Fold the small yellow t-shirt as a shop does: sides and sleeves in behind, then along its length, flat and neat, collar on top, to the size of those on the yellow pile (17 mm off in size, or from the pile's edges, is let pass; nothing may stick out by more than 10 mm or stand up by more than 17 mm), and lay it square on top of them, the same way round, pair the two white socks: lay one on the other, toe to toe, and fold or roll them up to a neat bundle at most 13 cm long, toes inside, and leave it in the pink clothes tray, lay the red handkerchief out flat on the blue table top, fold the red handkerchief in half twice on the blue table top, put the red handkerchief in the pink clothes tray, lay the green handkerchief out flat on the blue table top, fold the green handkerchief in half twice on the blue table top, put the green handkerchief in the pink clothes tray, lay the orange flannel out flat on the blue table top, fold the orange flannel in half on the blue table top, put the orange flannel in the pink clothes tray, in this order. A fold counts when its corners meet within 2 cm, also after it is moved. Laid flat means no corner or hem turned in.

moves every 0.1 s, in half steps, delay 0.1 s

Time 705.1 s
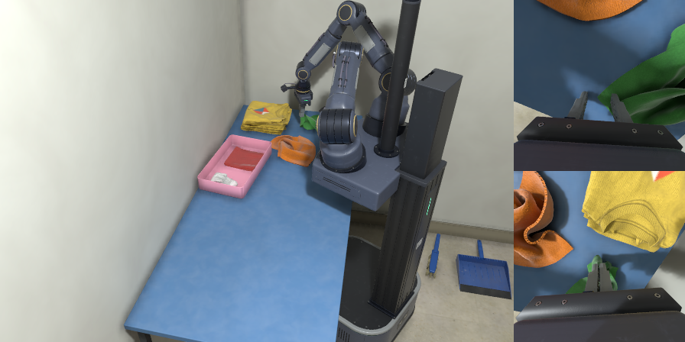C538 R547778711499600505478495597002e592656696 L587794686499600501480498598043e581674638

hold
hold
hold
hold
L499498497
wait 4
L501502498
L501504498
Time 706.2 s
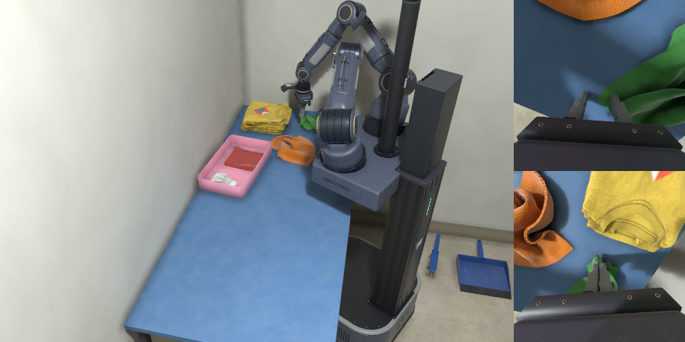C538 R547778711499600505478495597002e592656696 L587795686499600501480498598043e581674638

L499504497
L499504497
L501504498
L501504498
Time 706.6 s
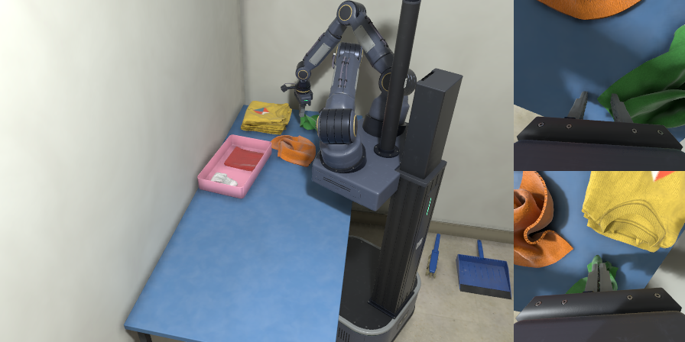C538 R547778711499600505478495597002e592656696 L587796687499600502480498598043e581675638

hold
hold
L499504496500500500500
hold
hold
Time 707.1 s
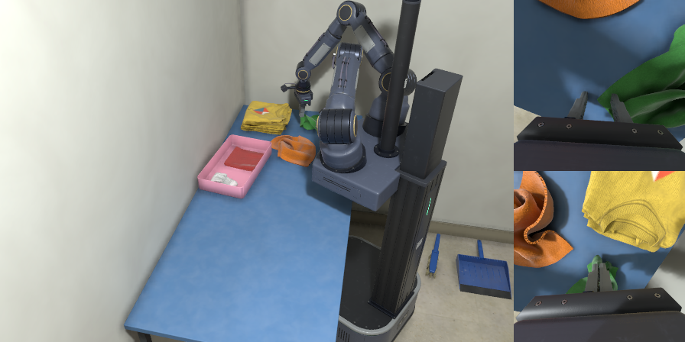C538 R547778711499600505478495597002e592656696 L587796687499600502480498598043e581675638

L501504496500500500496
L501504498
L500504500500500500492
hold
L498502499500500500496
L498502499502500501500
